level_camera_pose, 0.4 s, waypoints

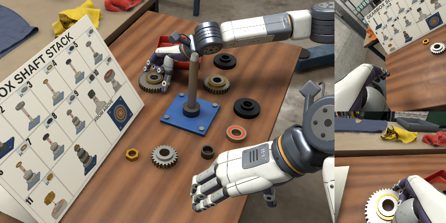R -38 684 870, -42 87 -28, -57 -1 82, 62, tips 15 -7 124, 15 96 126, 6 44 71, -10 40 63, -21 39 57. L 112 506 335, 0 100 0, 99 0 -16, 96, tips 15 12 123, 21 -106 124, 4 -106 125, -13 -107 122, -28 -104 102. Base. Camera 1435, 0 69 73, 100 0 0
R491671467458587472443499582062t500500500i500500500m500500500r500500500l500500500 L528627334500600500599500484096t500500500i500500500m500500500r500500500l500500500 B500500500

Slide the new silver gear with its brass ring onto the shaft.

R491671468459587472443500582047t502541500i502465500m500500495r500501495l500500496
